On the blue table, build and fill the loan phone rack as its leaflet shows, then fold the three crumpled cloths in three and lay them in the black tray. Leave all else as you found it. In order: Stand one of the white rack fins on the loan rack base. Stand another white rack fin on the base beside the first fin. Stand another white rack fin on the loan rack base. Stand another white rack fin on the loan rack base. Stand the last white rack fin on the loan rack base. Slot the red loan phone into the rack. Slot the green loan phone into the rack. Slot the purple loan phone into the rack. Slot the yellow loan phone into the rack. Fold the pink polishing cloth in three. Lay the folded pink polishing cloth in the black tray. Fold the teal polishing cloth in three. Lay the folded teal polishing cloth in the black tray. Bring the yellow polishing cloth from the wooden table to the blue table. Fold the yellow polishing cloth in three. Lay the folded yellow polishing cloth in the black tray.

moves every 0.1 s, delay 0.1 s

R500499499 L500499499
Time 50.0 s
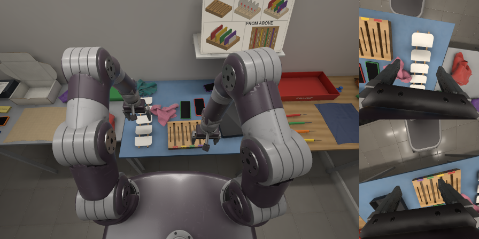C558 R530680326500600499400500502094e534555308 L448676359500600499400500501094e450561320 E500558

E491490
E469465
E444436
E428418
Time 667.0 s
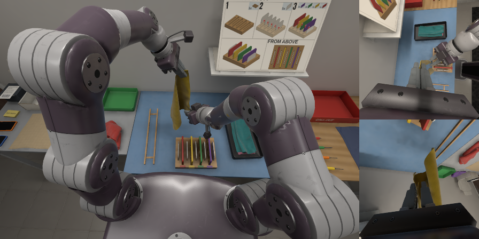C558 R510656358462569561415500447014e540556290 L505606367548586516489524404006e461537292 E505557

R500499499
hold
hold
hold
hold
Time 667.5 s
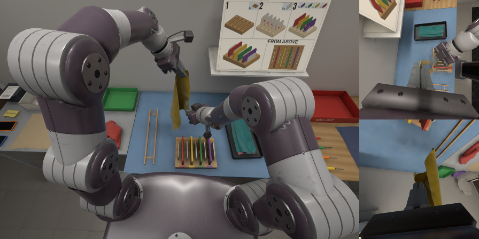C558 R511656358462570561415500447002e540556290 L505606367548586516489524404006e461537292 E505557

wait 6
R503497500500499499500 L496500500498496500500
R507496500499497497500 L493500500497493500500
R509495500499495496500 L491501501497491500500
R509495501499494496500 L490502501497490500500
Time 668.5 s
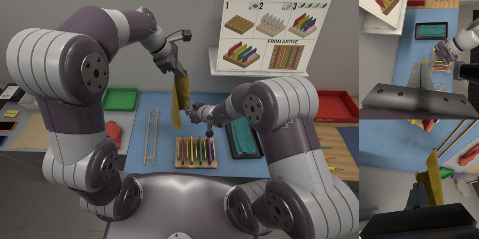C558 R512655358462571559417502444002e541555290 L503606367547587517495521402006e461537292 E505557

R510494501499494496500 L490502501496490500500
R510494501499495496500 L490503501496490500500
R509494501499494495500 L490504501496489500500
R509493502499494495500 L490504501496488500500
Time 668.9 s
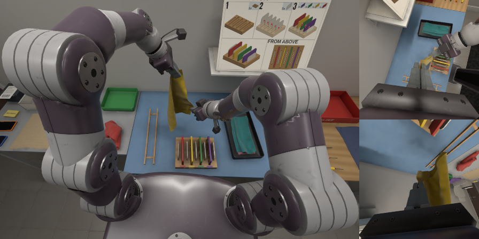C558 R517653359461574554423505437002e544552291 L498608368544588519511516402006e460536292 E505557

R509493502499494495500 L490504501496488501500
R510493502499493495500 L489505501496488500500
R509494502499493494500 L489506501496488500500
R508493503499493494500 L490506501496488500500
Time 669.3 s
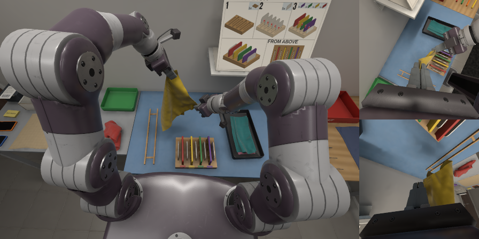C558 R521650360462578549430510429002e546548293 L493610369541589521529509405006e459536292 E505557

R507492502500492494500 L490507501496487500500
R506492502500492494500 L490507501496487500500
R505492503500493494500 L490507501496487500500
R504492503500493494500 L490507502496487500500
